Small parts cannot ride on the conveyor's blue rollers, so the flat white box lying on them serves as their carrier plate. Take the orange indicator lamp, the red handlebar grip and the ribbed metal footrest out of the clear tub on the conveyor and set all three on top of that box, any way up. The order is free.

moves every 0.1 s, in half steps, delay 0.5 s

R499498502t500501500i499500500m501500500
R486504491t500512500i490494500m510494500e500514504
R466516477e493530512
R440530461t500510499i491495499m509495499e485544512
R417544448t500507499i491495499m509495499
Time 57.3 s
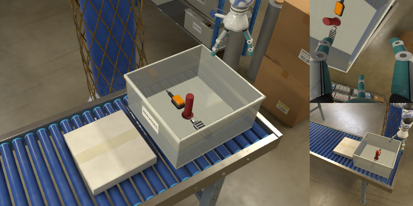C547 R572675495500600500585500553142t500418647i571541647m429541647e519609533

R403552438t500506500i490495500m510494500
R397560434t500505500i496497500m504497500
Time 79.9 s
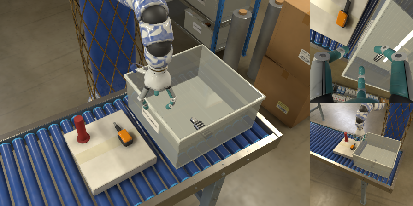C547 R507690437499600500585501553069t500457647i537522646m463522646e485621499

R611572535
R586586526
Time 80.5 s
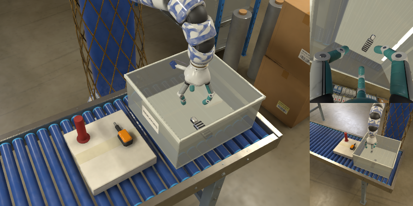C547 R539697446499600500585501553069t500457647i537522646m463522646e496617493

R503538503
hold
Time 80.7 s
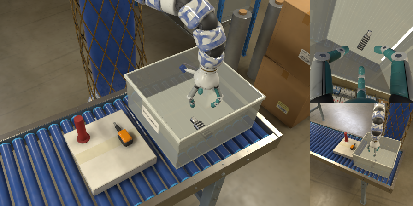C547 R546705448499600500585501553069t500457647i537522646m463522646e500618490

hold
hold
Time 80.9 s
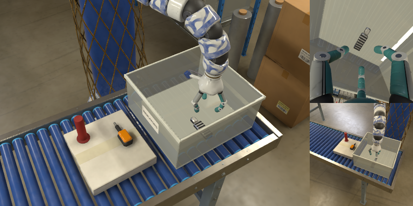C547 R549713449499600500585501553069t500457647i537522646m463522646e503618488

hold
hold
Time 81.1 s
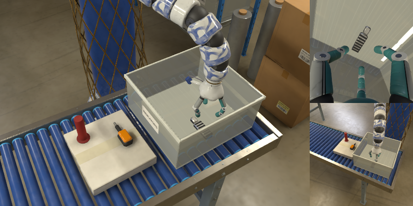C547 R550719449499600500585500553069t500457647i537522646m463522646e504620488

hold
R499500504
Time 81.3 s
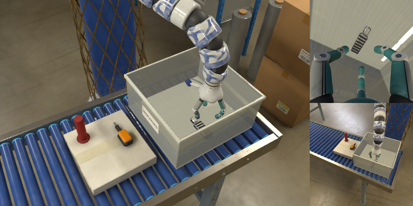C547 R550720449500600500585500553069t500457647i537522646m463522646e504620488

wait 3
R499500502
R499510502e503512499
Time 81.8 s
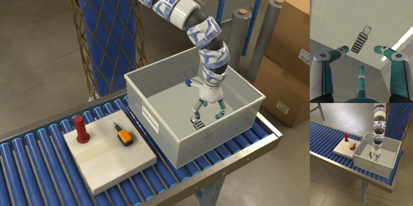C547 R550720449500600500585500553069t500457647i537522646m463522646e504620488

R501526503e503528499
R500544504e503546499
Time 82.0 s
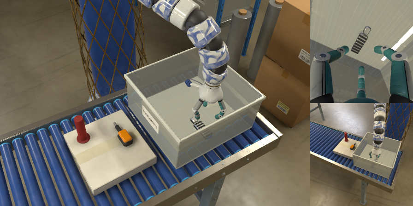C547 R550720449500600500585500553069t500457647i537522646m463522646e504620488

R500560504e505556498
R499568502e508560496
R501562503e507560498
R500558504e504558500
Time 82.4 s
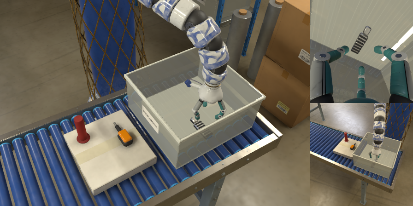C547 R550721449500600500585500553069t500457647i537522646m463522646e504622488

R500552504e503556499
R499554504e503556499
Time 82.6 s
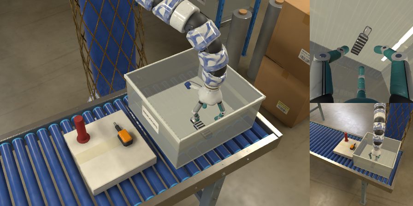C547 R550725449500600500585500553069t500457647i537522646m463522646e504626488

R499550502e503554499
R499540502e500550500
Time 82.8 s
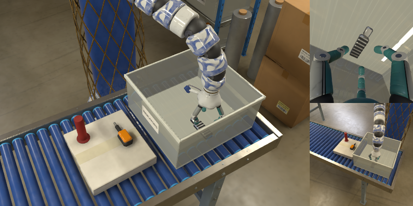C547 R550731449500600500585500553069t500457647i537522646m463522646e504631488

R500524504e498536499
hold
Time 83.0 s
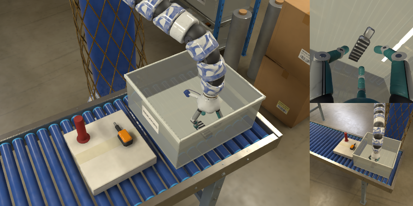C547 R550736449500600500585500553069t500457647i537522646m463522646e504636488

hold
R499500502
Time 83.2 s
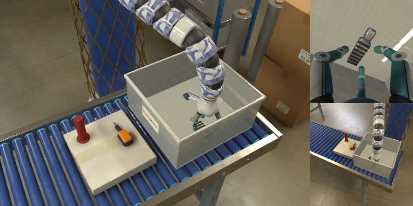C547 R550740449500600500585500553069t500457647i537522646m463522646e504640488

hold
hold
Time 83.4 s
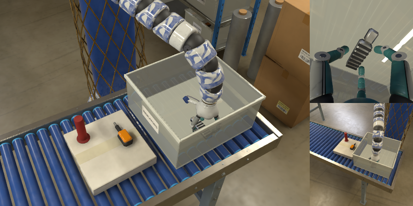C547 R550744449500600500585500553069t500457647i537522646m463522646e504644488

hold
Rt500511500i491494500m509494500
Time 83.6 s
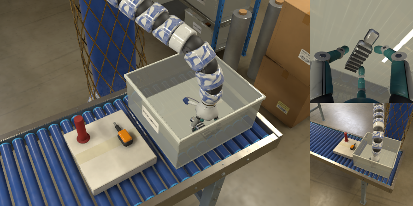C547 R550744449500600500585500553069t500457647i537522646m463522646e504645488

Rt500512500i490494500m510494500
Rt500513500i490494500m510494500
Rt500506500i490494500m509495500
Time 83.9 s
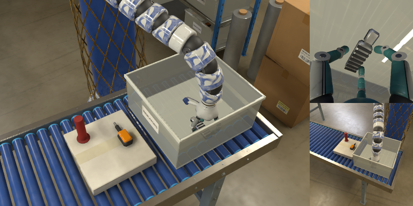C547 R550744449500600500585500553069t500457647i537522646m463522646e504645488

Rt500503499i498498499m502498499
Rt500508497i493494497m507494497
Rt500514494i489491494m511491494
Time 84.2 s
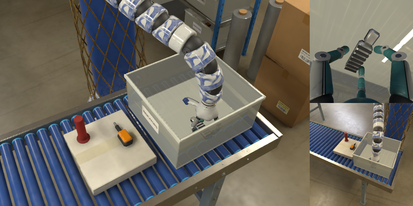C547 R550744449500600500585500553059t500463647i533519647m467519647e504645488

Rt500515494i488490494m512490494
R501486503t500517494i489489495m511489495
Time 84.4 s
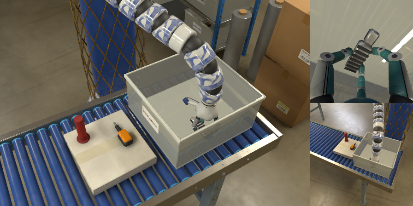C547 R550744449500600500585500553049t500468647i528517647m472517647e504645488

R501462503t500516495i493489497m507489497
R499430502i497489498m503488498
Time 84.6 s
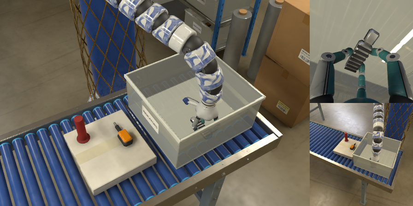C547 R550744449500600500585500553046t500468647i526517647m474517647e504645488

R497398503i498489498m502488498e479466509
R489376500i492491496m508491496e477458511
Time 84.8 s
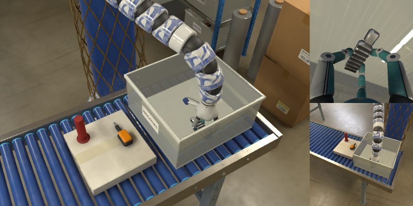C547 R550745449500600500585500553041t500469646i522516645m478516645e504645488

R484364498e477450511
R474358490e476440502
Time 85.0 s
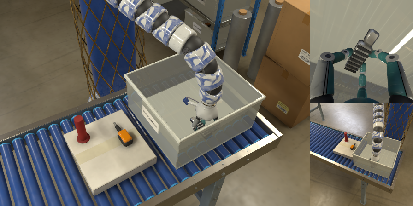C547 R550744449500600500585500553036t500469646i519515644m482515644e503644488

R459362485e471438498
R446370478500500500500e463442497
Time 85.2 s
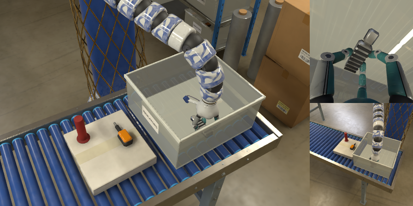C547 R550738449500600499585500553037t500468647i519515644m482515644e501642489

R433384475498500499500i495491496m505490496
R427400473495500496500
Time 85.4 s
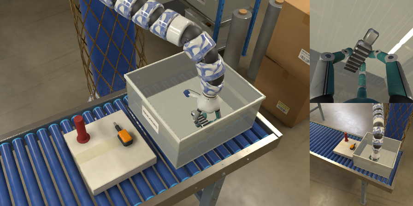C547 R550728449501600499585500553036t500468647i518515644m482515644e499639491

R429424472493500495500e453474510
R437446474i496490497m504490497e477496521
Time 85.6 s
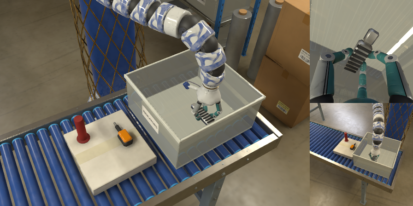C547 R548717448501600499585500552035t500468647i517515644m484515644e496634491

R443462477494498498500e498512529
R442470478494500498500e507518533
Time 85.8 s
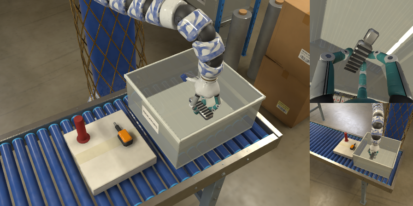C547 R543706446501600499585500552034t500468647i516515644m484515644e493629492

R424472470491500497500e506522534
R400474459489500496500e497522525
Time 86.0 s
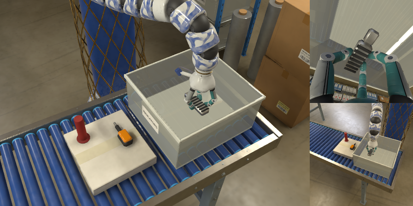C547 R537698443503600497585499552034t500468647i516515644m484515644e488626493

R380484451492500499500e491532507
R372490448495500502500i497490497m503489497e481534489
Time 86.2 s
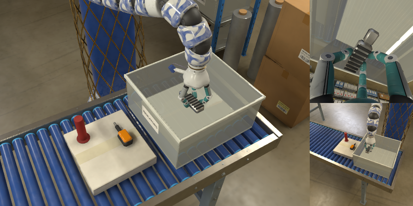C547 R532694440504600495585499552034t500468647i516515644m484515644e487627495

R369496445496500505500
R372496442
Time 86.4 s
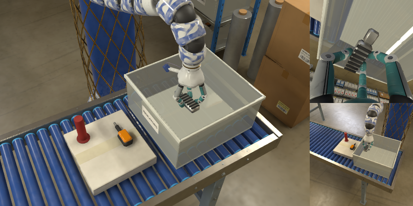C547 R528692438506600494585499552034t500468647i516515644m484515644e488628498

R379498447498500506500
R391502453
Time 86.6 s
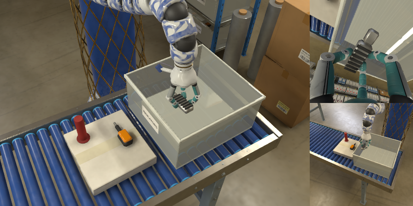C547 R519690434507599491585498552034t500468647i516515644m484515644e487630500

R399506456500500506500e436502453
R397516455504500506500e422502445
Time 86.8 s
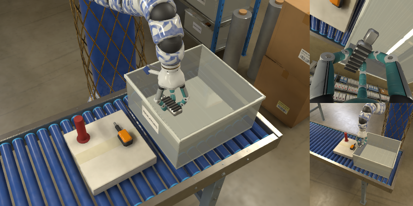C547 R509689430508599490585499552034t500468647i517515644m484515644e485633498

R387528449508500507500i498489497m502488497
R385546449512500507500
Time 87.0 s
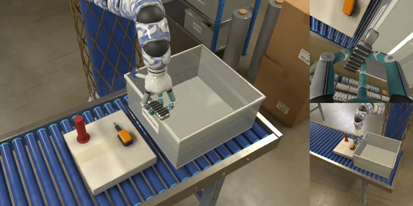C547 R498689425507599489585500552034t500468647i517515644m484515644e480635494

R388564450513500505500
R403584457513500505500
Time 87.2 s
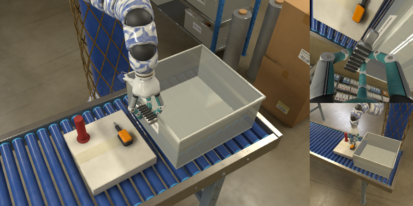C547 R490690421506599489585501552034t500468647i517515644m484515644e475635491

R419600466510500502500i494492496m506492496
R443618477506500500500
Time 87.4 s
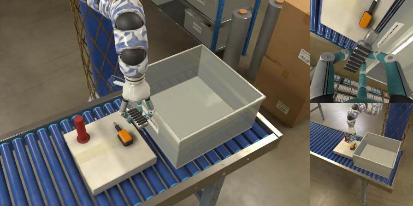C547 R484691418504599489585502553034t500468647i517515644m484515644e472635489

R461622485
R479612494
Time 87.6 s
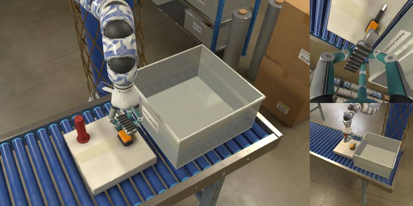C547 R472696412501600494585502553034t500468647i517514644m484514644e460637479

R492592499
R497556501
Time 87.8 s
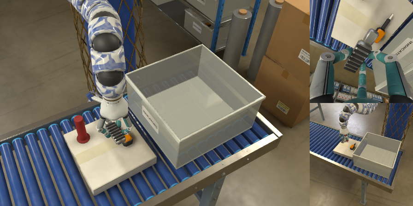C547 R466701409500600497585501553034t500468647i517514644m484514644e455638476

R502526501
hold
